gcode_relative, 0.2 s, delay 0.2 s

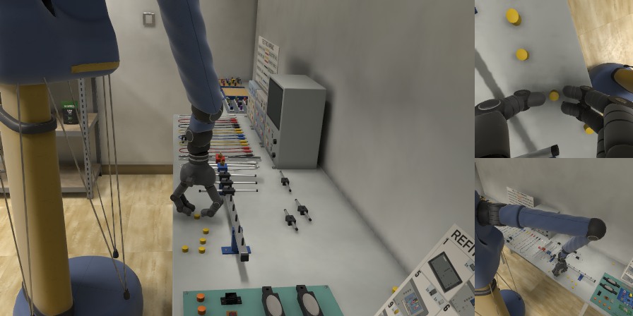R 141 -664 18, -1 0 -100, -51 86 0, 25, tips 0 -25 159, 15 23 160, -15 23 160. Base. Camera -588 -1599 676, 64 67 -37, 74 -67 6

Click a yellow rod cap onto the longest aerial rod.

G91 G1 X0.0 Y0.5 Z-4.8 A0.0 B0.0 C0.0 S25.0
